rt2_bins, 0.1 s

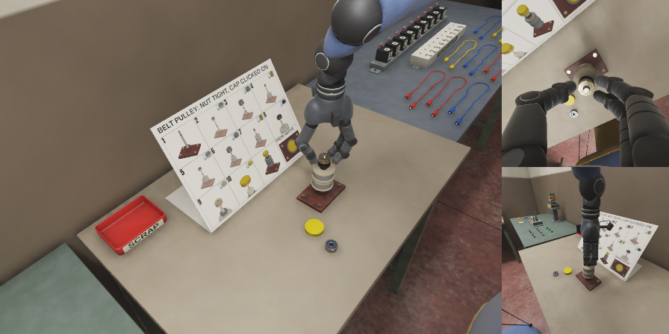R 593 -243 141, 0 0 -100, -65 -76 0, 31, tips 0 -28 177, 15 26 178, -15 26 178. Base. Camera 276 385 743, 49 -55 -67, -78 -62 -7

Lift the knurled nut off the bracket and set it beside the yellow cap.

0 128 128 128 128 127 91 203 128 128 128 128 128 128 128 128 128 128 128 128
